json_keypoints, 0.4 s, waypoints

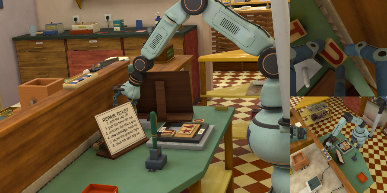R 647 -32 76, 50 -2 -87, 43 -86 27, 41, tips 0 -33 147, 17 10 143, -27 19 146. Base. Camera -141 1678 650, 35 -90 -26, -94 -34 -8
{"arm": {"points": [587.3, -29.6, 180.3, 633.6, -6.1, 67.8, 660.2, -58.7, 84.5], "thumb": [0.0, -32.9, 146.6], "index": [16.8, 9.8, 143.0], "middle": [-27.4, 19.3, 146.3]}, "base": [0.0, 0.0, 0.000]}

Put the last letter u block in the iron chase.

{"arm": {"points": [574.1, -10.0, 235.5, 609.9, 1.4, 119.1, 645.7, -23.7, 137.2], "thumb": [0.0, -24.1, 143.8], "index": [17.1, 10.2, 142.4], "middle": [-19.0, 7.0, 142.3]}, "base": [-0.3, -0.6, 0.000]}
